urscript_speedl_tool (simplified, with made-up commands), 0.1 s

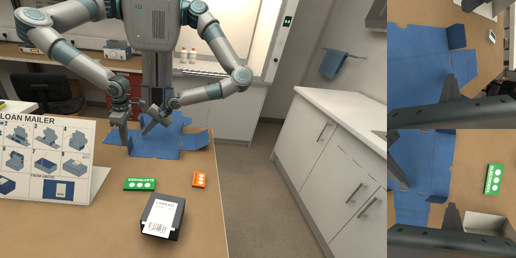R -262 514 677, 0 100 0, -2 0 -100, 0. L -217 567 849, -61 79 1, -79 -61 2, 0. Base. Camera 1388, 5 52 85, 100 -9 0

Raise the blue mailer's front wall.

right: speedl(in_tool([0.014, -0.003, 0.136, 0.00, 0.00, 0.00]), a=5)
right: rq_move(255)
left: speedl(in_tool([0.007, -0.058, 0.066, -0.01, 0.06, -0.09]), a=5)
left: rq_move(254)
set_base([0.000, 0.000, 0.00])
